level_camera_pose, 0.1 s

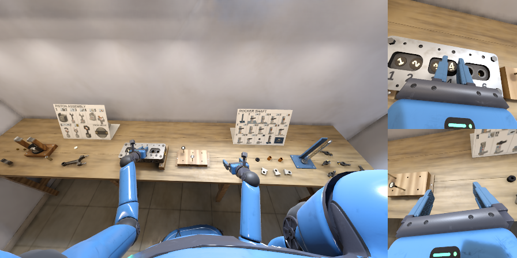R 242 738 392, -7 65 76, 100 0 10, 94. L -350 774 510, 3 61 79, 100 0 -4, 25. Base. Camera 906, 0 74 67, 100 0 0
R560684348493565576600500510094 L412694378503561579600500496025 B500500500

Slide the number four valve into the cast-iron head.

L412694378503561579600500496036
